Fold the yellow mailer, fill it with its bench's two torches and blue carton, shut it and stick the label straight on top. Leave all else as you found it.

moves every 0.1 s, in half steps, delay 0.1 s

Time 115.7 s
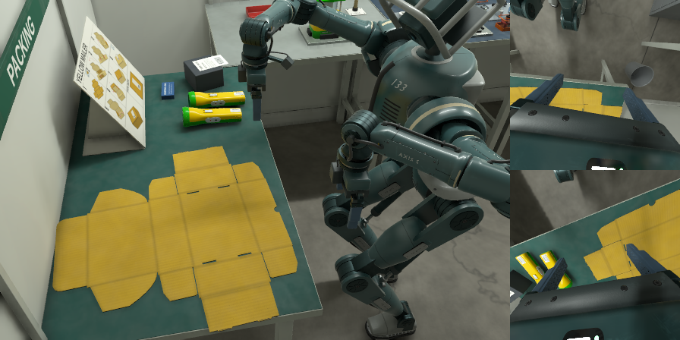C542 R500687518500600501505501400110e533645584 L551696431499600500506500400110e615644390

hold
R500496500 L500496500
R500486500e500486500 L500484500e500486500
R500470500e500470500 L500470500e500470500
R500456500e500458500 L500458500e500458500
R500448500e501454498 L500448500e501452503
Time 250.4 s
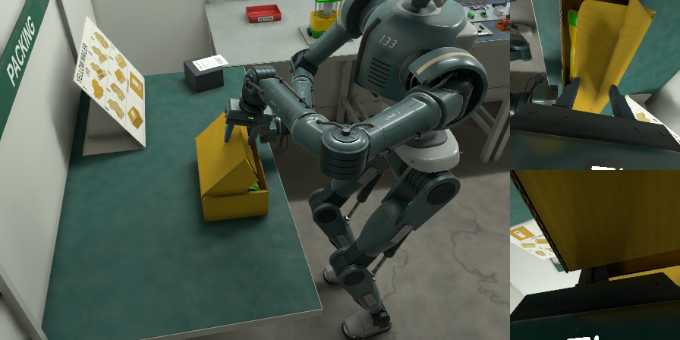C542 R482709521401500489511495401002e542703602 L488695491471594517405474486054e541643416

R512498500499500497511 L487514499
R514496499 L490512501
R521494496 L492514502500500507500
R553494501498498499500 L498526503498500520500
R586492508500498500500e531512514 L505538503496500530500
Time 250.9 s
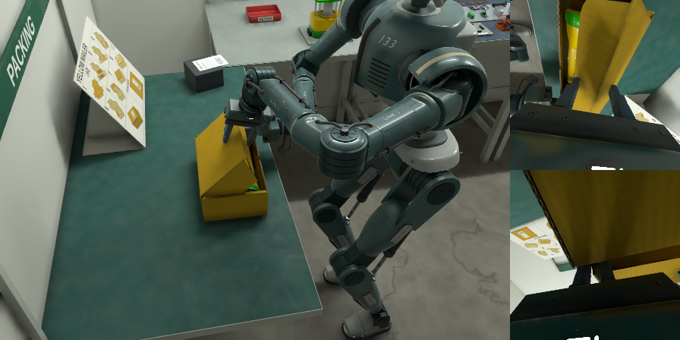C542 R484709522400502490510495401015e543704602 L487696491470594515405472485054e541643417

R588490528503498502500e532504533 L509546501496500535500
R570482550509496505500e528488556 L505552499496498535500
R532490576519496507500e519462583 L505550499496500535500
R497490596524496510500e509436600 L507538500498500531500
R483492604529494510500e508418606 L509524501500500507500
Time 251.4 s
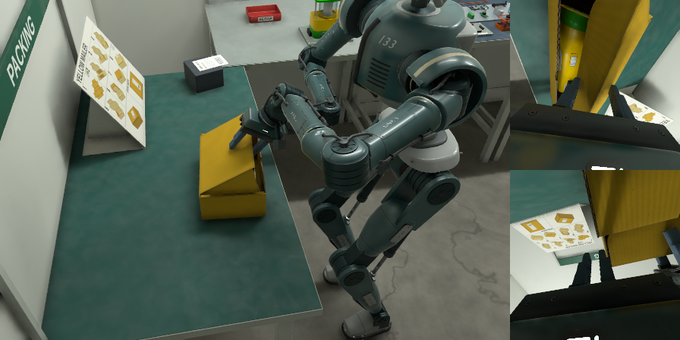C542 R502707532401501488512502401015e550702614 L490705492443581511418444488054e543649414

R483494604532494509500e513408600 L511508502503500479505
R487494601533494510500 L511500502506500466500
R487496597535494511503 L510500503506498462509
R491500592535494511500 L511502502506498462500
R489500591535494511503 L511504502506500462500
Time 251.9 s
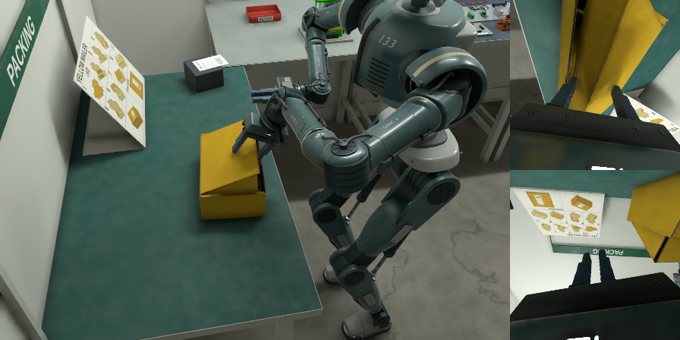C542 R498705559402496482516532407016e555678639 L494707492454588513411456486065e543649414

R490500589535494511500 L511508502508500463500
R493502588535494511500 L509508501508500463500
R493502588535494511500 L509510501506500462500
R490500589535494511503 L509514501505500464503
R490500589535494511500 L508522502505500464500
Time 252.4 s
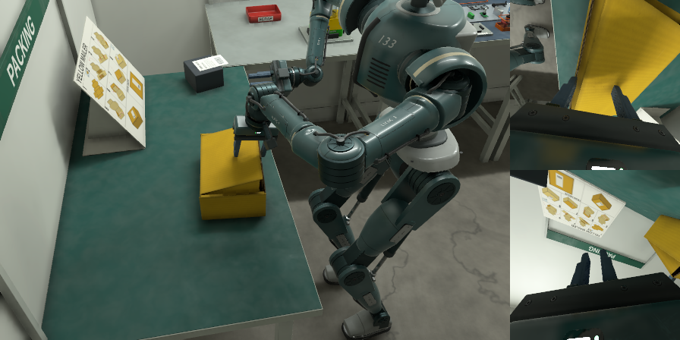C542 R496706583404493474517562423019e562656649 L496708493485597519402488484064e541649417

R490502589533494510500 L504528500505500468500
R490502589533494510500 L503528499503500479500
R490502589535494511503 L501524498
R493500588535494511500
R490502589535494511500 L501506498500500500486
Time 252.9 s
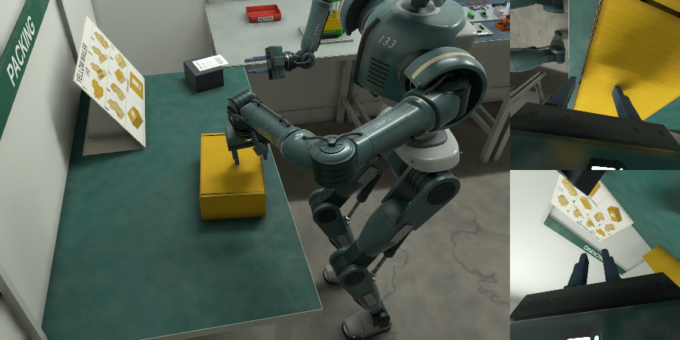C542 R493706605406493466514582445025e567643652 L497713493507597522402510485067e538653421

R486504587535494511500 L499486497
R484504588533494510503 L497464494501500498472
R479506587533494510500 L484452479
R471510585535494511500 L469454461502500501477
R463514580535494511500 L458462445e511474481
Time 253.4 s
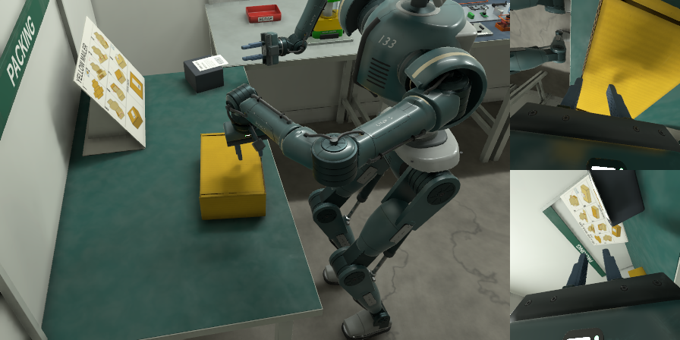C542 R489707631409497458507597478028e568639652 L496708491507597522402510485041e539650420

R459514574533496510500 L453466438501500503482
R473508547519498507500 L452468435502500504500
R490502517 L453468438502500504482
L452468435502498504500
L455470442
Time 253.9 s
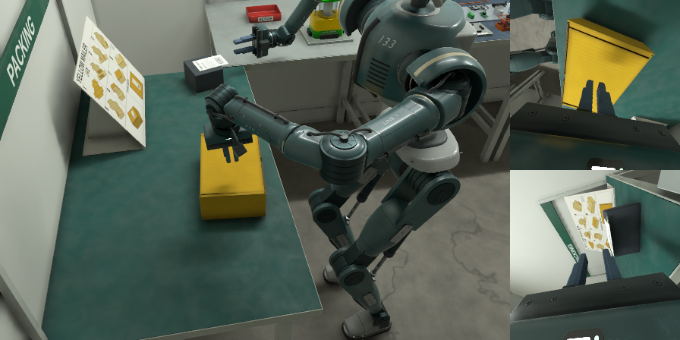C542 R482709645412500453500600500028e566646651 L484698476504597524401508485005e541646416

L471480462
hold
hold
hold
L500500500
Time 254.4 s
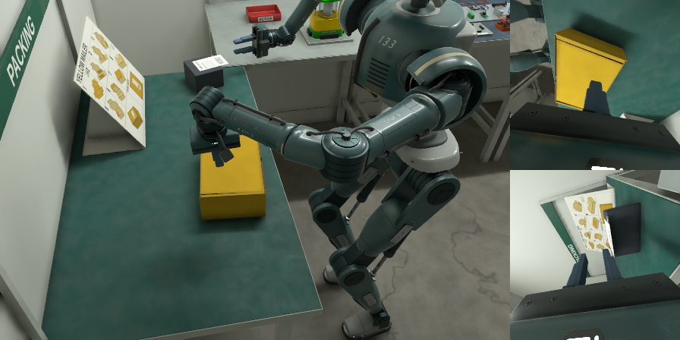C542 R482709645411500454500600500028e566646651 L478694467503597525402507484000e541644416

hold
R491512499502498501500
R473536498502494501500
R458546492500492500497
R454538487
R455522483500498500493
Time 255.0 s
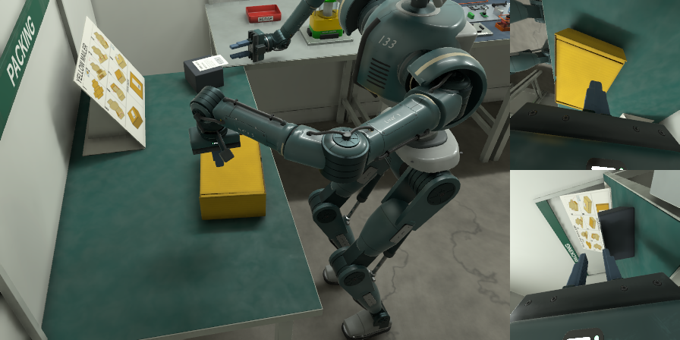C542 R477715645413500450500600500025e563654650 L478694467503597525402507484000e541644416

R458510478
R467502481
R484500491
hold
hold
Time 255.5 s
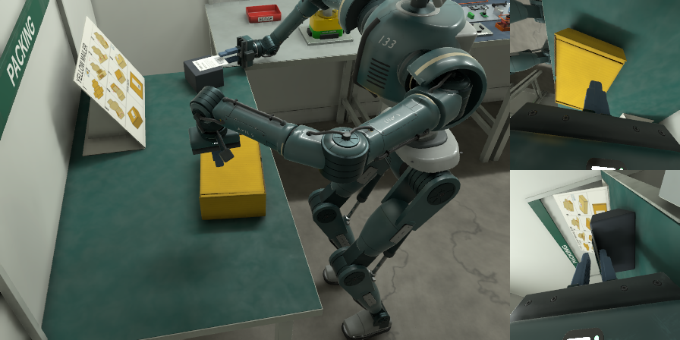C542 R468718640414500450500600500018e559661647 L478694467503597525402507484000e541644416

R500500500500500500481
hold
R500500500
hold
hold
